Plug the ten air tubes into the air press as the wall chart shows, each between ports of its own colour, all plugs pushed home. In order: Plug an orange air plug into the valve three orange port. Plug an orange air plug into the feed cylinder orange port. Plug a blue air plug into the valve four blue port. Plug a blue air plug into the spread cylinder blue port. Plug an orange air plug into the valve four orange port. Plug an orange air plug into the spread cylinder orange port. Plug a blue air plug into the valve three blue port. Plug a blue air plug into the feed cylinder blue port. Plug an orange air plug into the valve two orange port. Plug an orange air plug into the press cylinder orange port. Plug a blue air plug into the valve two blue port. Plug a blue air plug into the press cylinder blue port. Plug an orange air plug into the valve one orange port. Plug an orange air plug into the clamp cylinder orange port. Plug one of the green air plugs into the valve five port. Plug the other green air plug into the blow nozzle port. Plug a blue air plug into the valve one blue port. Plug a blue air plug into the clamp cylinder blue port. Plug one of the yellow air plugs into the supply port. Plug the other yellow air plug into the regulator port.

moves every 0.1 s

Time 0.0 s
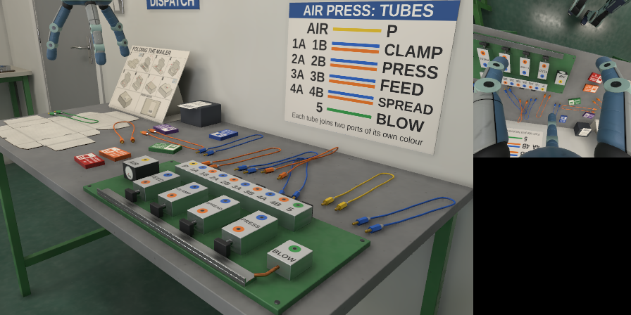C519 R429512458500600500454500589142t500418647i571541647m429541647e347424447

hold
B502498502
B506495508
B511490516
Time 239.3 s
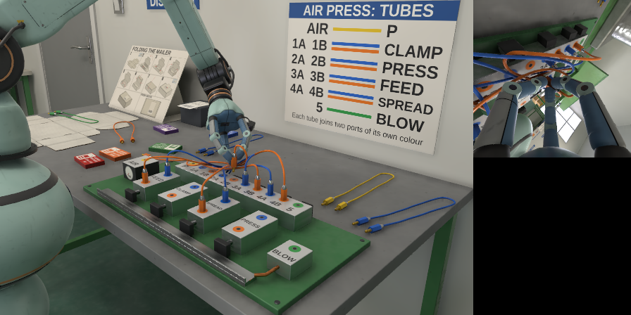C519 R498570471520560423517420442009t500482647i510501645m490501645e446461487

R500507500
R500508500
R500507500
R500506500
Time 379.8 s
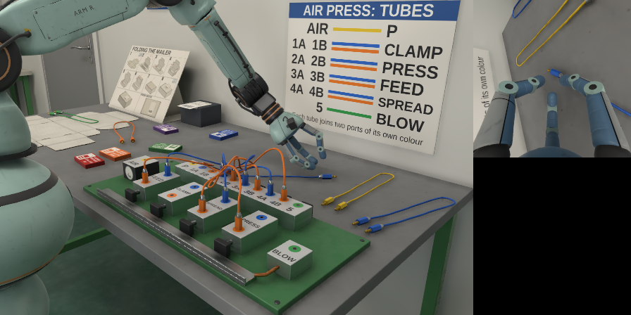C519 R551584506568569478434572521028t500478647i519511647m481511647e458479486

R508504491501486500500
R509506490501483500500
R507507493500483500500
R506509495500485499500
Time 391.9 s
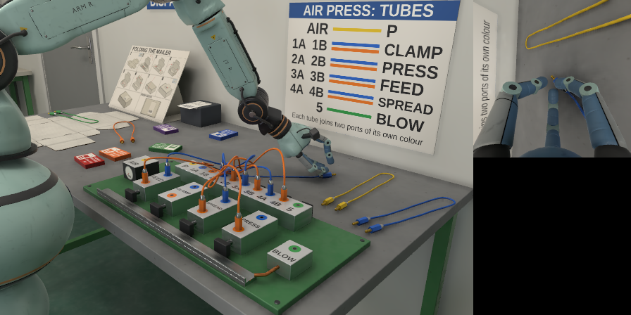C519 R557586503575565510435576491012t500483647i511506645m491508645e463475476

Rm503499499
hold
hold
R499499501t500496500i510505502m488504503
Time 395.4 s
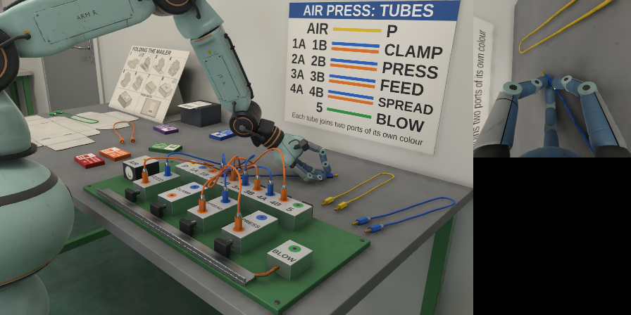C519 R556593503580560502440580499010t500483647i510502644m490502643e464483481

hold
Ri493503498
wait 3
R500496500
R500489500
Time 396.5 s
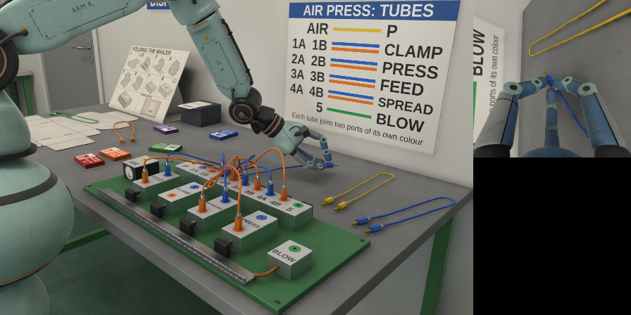C519 R555585503580560502440580499010t500483647i510505645m489504645e461476479

Rm508499496
hold
R500499500
R500490500498498500500
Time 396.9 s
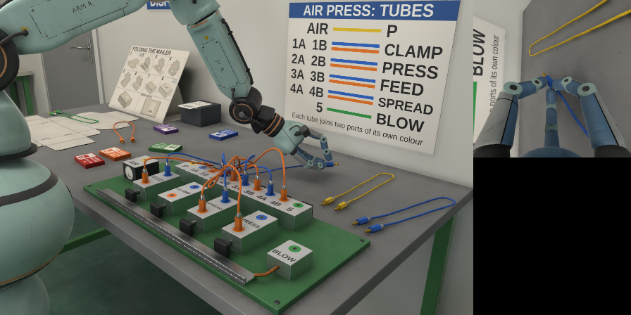C519 R555584503580560502440580498010t500483647i509504644m489504645e461476479

R500481500496496500500
R500479499493492501500
R500480499489489502500
R501481500488487502500
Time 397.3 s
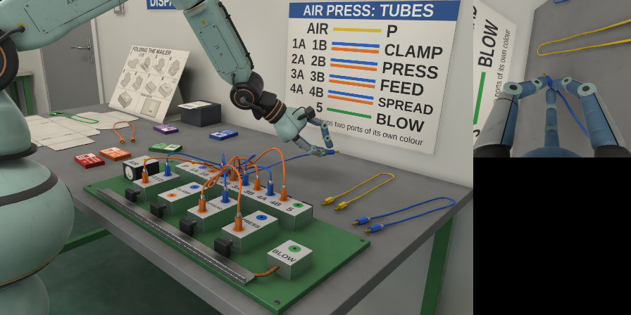C519 R555575503578562505440577479010t500483647i509504644m488504645e459469477

R501482500488486501500
R500483500488486501500
R500483499488487501500
R500484499488486501500
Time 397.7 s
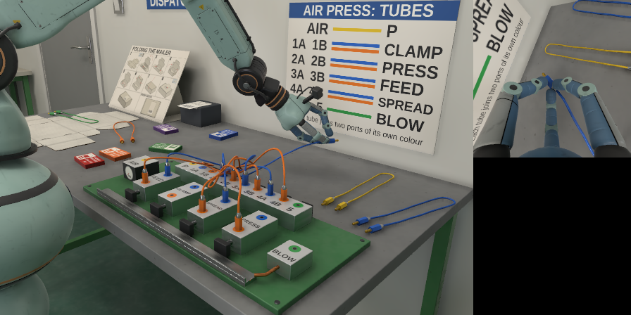C519 R555567503576564510446570453010t500483647i509504644m488504645e457462474

R500484499488486501500
R500485498488486501500
R499485497488486501500
R498486495488486501500
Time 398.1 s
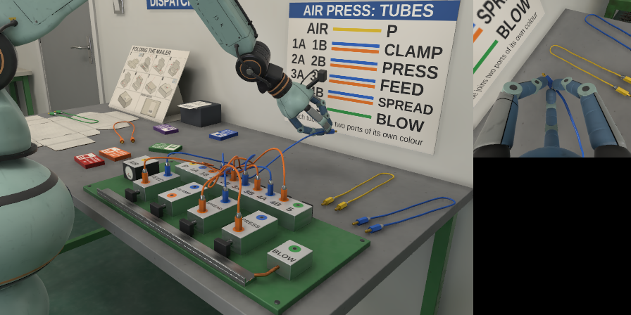C519 R555561502573567514458559431010t500483647i509504644m488504645e454457470

R497487493488486501500
R496489492488486501500
R495490491488486501500
R495491490488486501500
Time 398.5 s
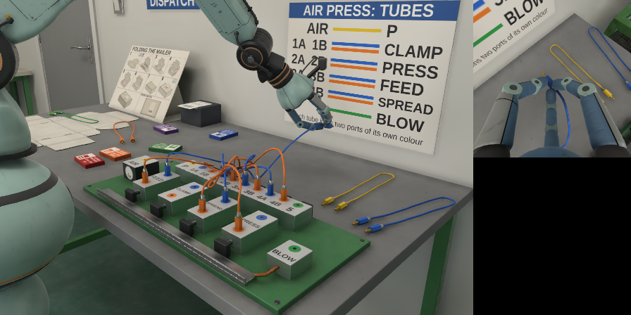C519 R553556498569571516475544414010t500483647i509504644m488504645e452452467

R495493490489486501500
R495494489489486501500
R495494488489485501500
R494495489489485501500
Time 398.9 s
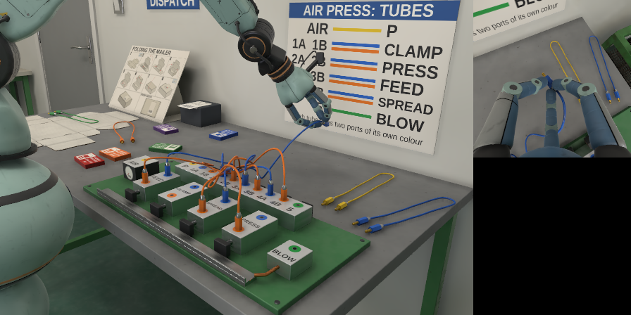C519 R551553493564575518495528404010t500483647i508504644m488504645e450448463

R494496488489485501500
R494497488489485501500
R494497488490485501500
R495497488491485501500
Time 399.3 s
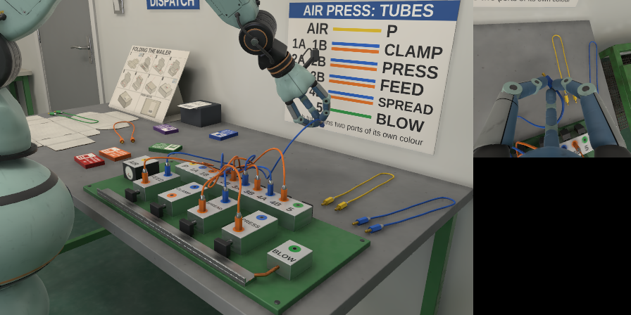C519 R548552488559579520517512402010t500483647i508504644m488504645e448445460

R495498488491484501500
R494498489490484501500
R494498489490484501500
R494498489491484501500
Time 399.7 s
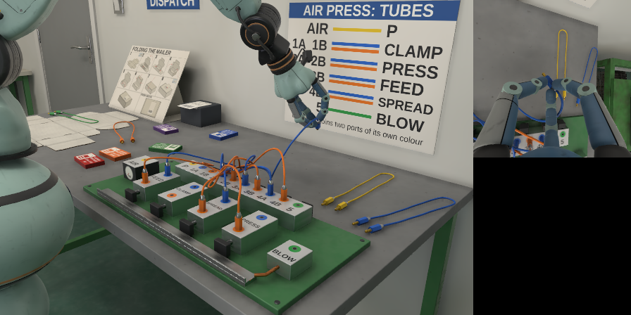C519 R545551484553582522541498409010t500483647i508504644m488504645e448443456

R495499488491484501500
R495499488492484500500
R495499488492483500500
R494499489492483501500
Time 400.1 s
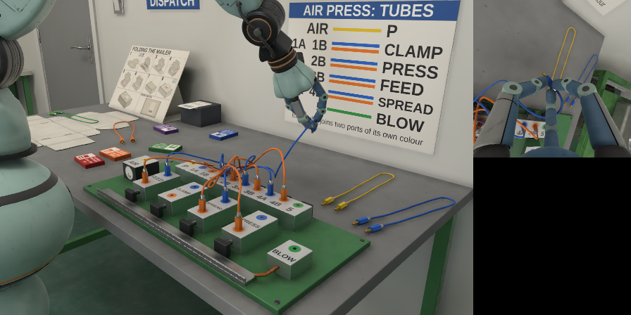C519 R542550478547585524563487423010t500483647i508504644m488504645e447442453

R494499489492484501500
R495499489493484500500
R495500489493483500500
R494500488493482500500
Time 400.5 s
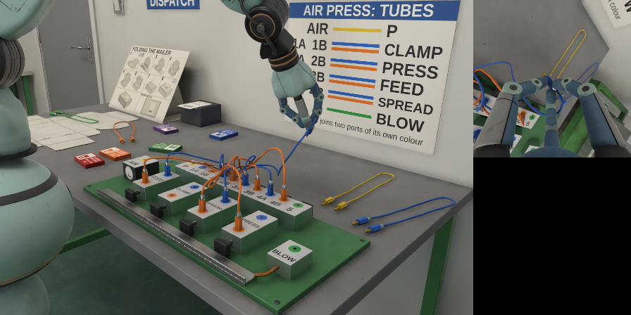C519 R540550474540588525580479444010t500483647i508504644m488504645e447441451

R494500488494483500500
R494500489495483500500
R495500489494482500500
R495500489494482500500
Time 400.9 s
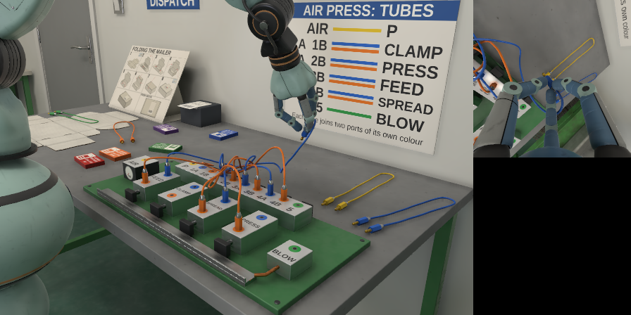C519 R537550469534590527592475470010t500483647i508504644m488504645e447441448

R495500489495483500500
R495500488496483500500
R494500488496482500500
R494500489496482500500
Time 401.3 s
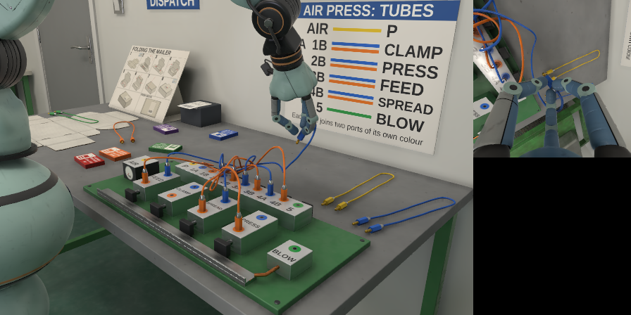C519 R534550463527592529596473497010t500483647i508504644m488504645e448441445

R494500489497482499500
R495500489497482499500
R495500488497482499500
R495500488498482499500
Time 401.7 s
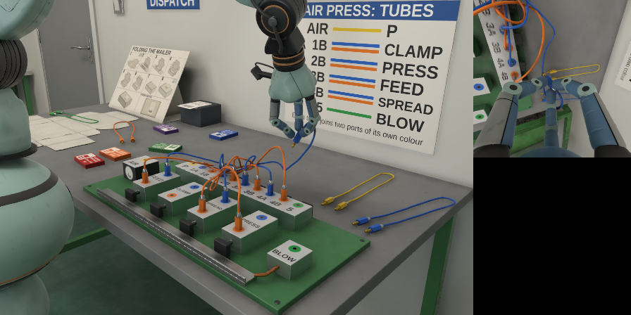C519 R532550458520593532592471525010t500483647i508504644m488504645e449441442

R494500488498482499500
R494500489498482499500
R494500488499481499500
R494500488500481499500
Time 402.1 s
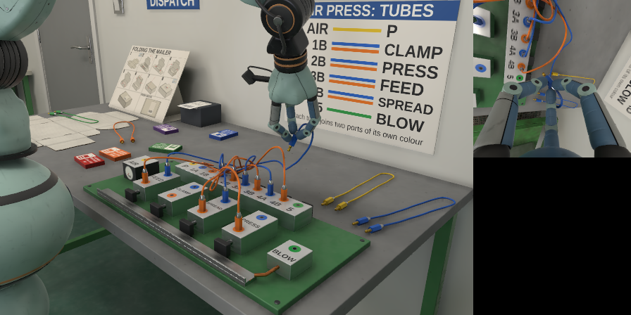C519 R529550453512593535581470551010t500483647i508504644m488504645e450442439

R494500488500482498500
R494501487500482498500
R494501488500482498500
R494501487501482498500
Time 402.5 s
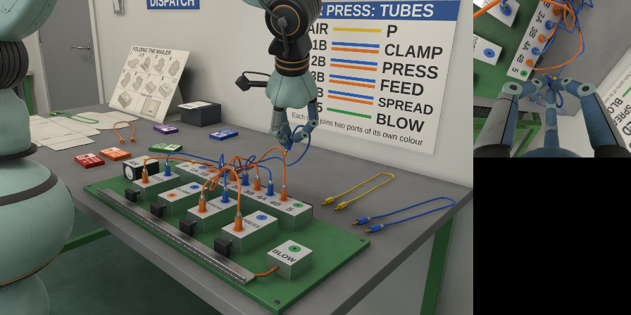C519 R526550448505593537562468571010t500483647i508504644m488504645e452443436

R494501487501482498500
R494501487502482498500
R494501487502482498500
R493502487503482498500
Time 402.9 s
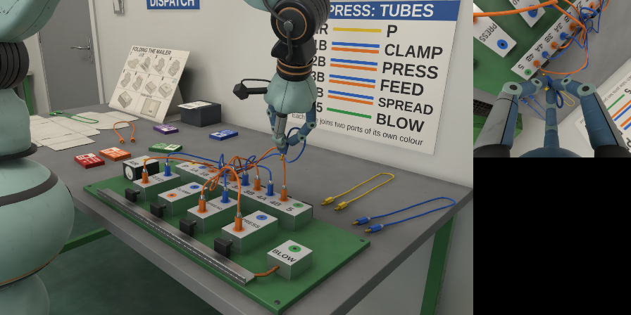C519 R523551442498591540539464584010t500483647i508504644m488504645e454445432

R493502487503482497500
R494502487504482497500
R494503486504482497500
R493504486505482497500
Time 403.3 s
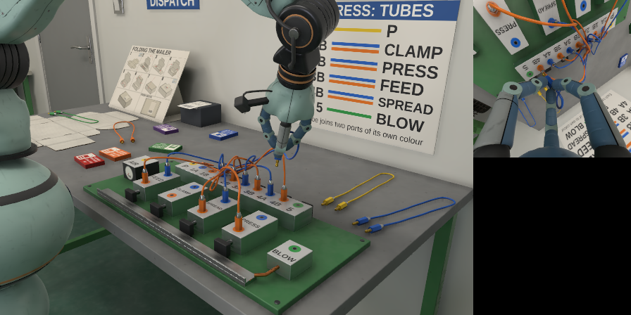C519 R520552436490589544513457589010t500483647i508504644m488504645e456448428

R493504486505483497500
R493505486505483497500
R492506485506483497500
R493508485507483497500
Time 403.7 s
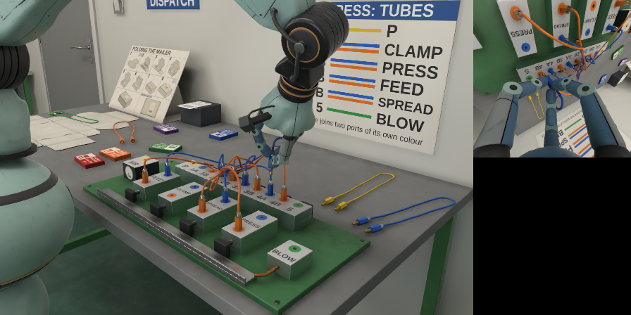C519 R516554430482586549487449585010t500483647i508504644m488504645e459452423

R494509486507483497500
R494512487508484497500
R494514489508485497500
R496517491507486497500
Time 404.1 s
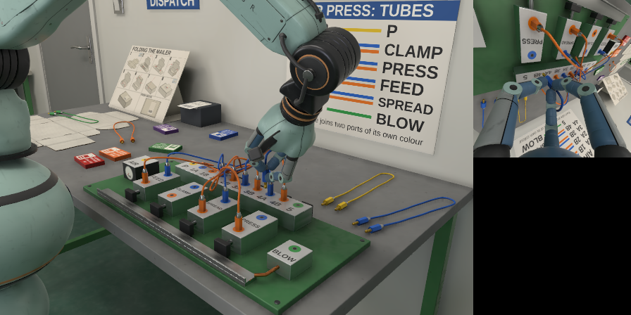C519 R513560424474581553465441573010t500483647i508504644m488504645e463459417

R497520493507489498500
R498523496505494501500
R500523499502498502500
R500515500
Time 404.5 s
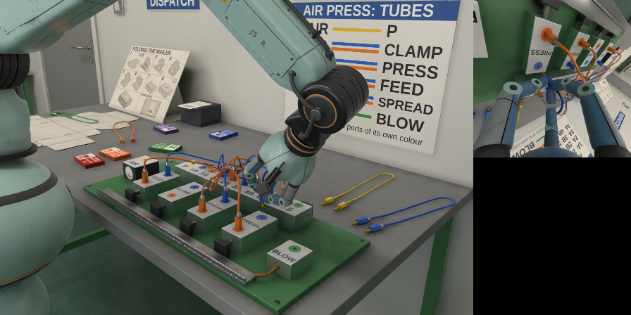C519 R513569423468577556460436566010t500483647i508504644m488504645e468468414

hold
hold
hold
R499503499499500501500
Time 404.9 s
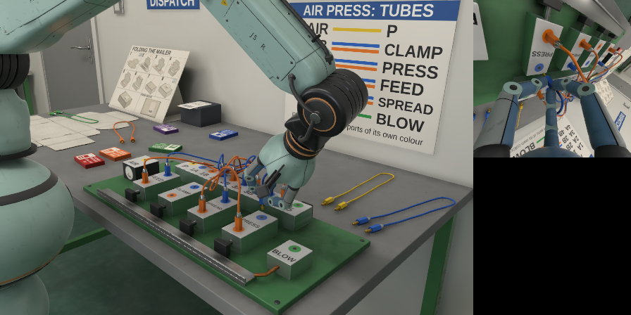C519 R513570423469577555460436566010t500483647i508504644m488504645e468469414

R499505498
R499506499
R500506499
R500505500
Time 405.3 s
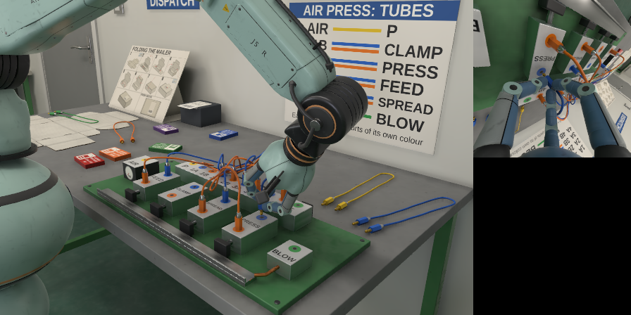C519 R512572422468577555460436566010t500483647i508504644m488504645e469470413

R500505500
R500505500499500499500
R500506500498500499500
R500506499497500498500
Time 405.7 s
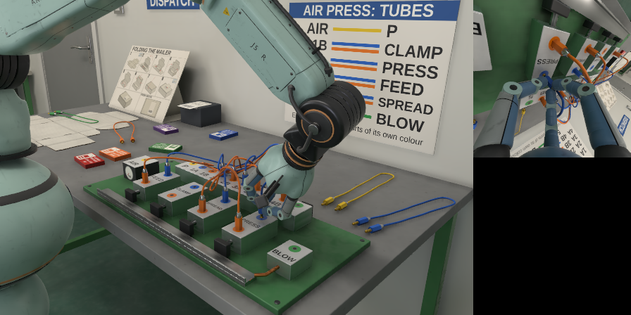C519 R512575422469579553460438567010t500483647i508504644m488505645e469471414

R501507499495500497500
R501509499
R501510499
R501511498i491495495
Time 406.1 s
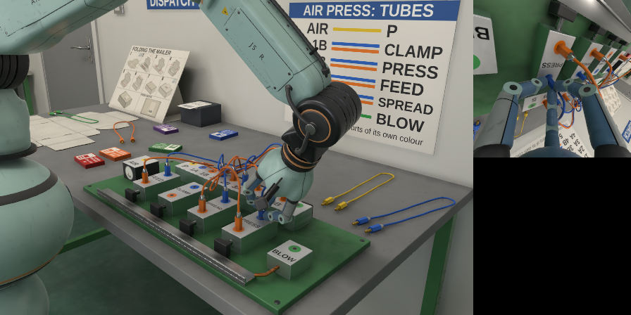C519 R513577421471581551458441569012t500483647i507508644m487507645e469470414

R501511499i491493495m510495495
R501510500
R500510500i491493495m510495495
hold
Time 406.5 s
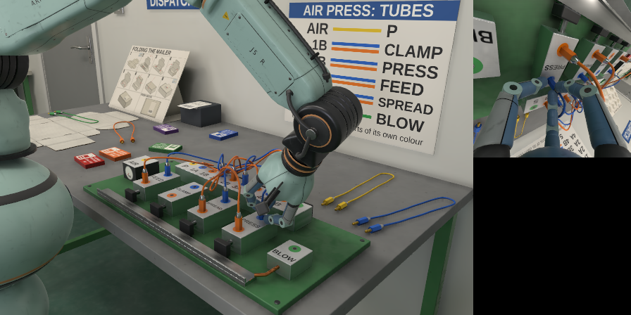C519 R513578421471581551458441569014t500483647i507510643m487509646e470472414

hold
hold
R500503501i494493497m508495497
R500499501i498497499m503498499
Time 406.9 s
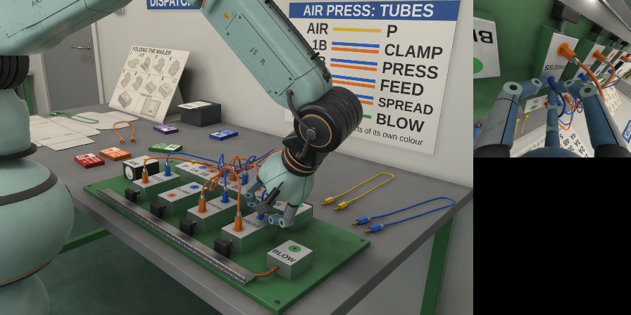C519 R513578421470581551458441569014t500483647i507510644m487508646e470472414

R500498500t500499500i501501500m499501500
R501498499t500496500i502504500m497503500
R501497498i503504500m497503500
R502496498
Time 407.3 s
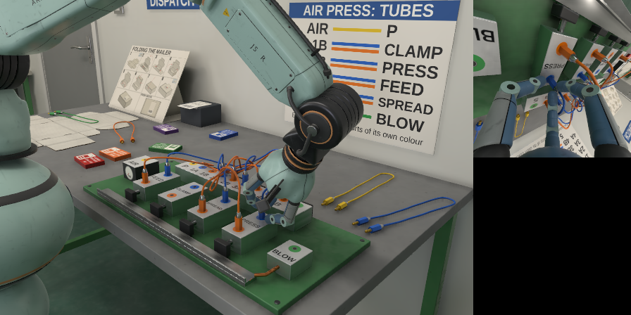C519 R513577421471581550458442570021t500480647i509512644m484510646e469471414

R503493496t500498500i505500501
R503489494i506499502m499500501
R504484492i506498502m499500501
R505480491i505499502
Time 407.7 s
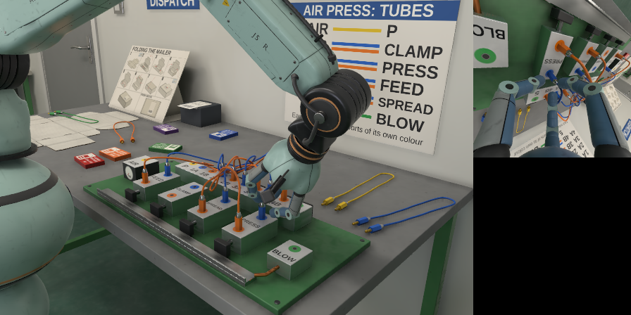C519 R515571418471581550458442570025t500478647i515511646m483511647e469469413

R506474491m499500500
R505467492i502500501
R503461494t500501500
R501459498i501500500
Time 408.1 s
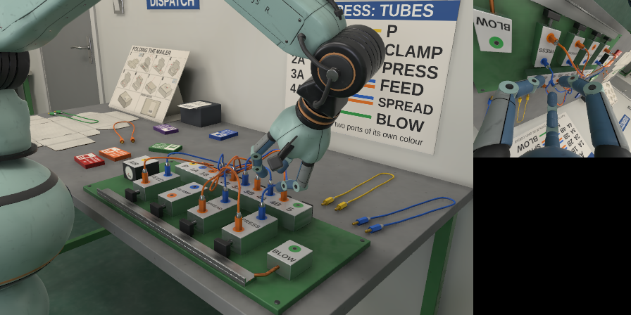C519 R517555415471582550458442570026t500478647i517511647m482511647e465464412

R501462500
R500468500i501500500
R500481500
hold
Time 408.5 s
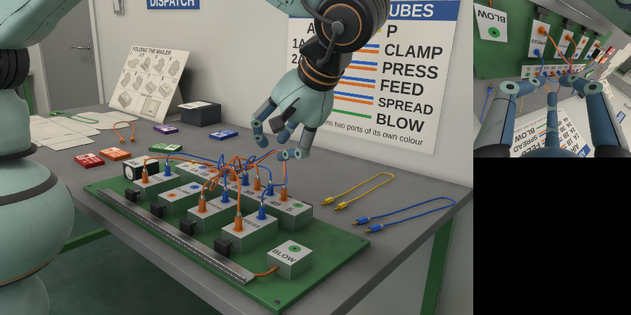C519 R517544415471582550458442570026t500479647i518511647m482511647e462458414

hold
hold
hold
B500503500
B501507500
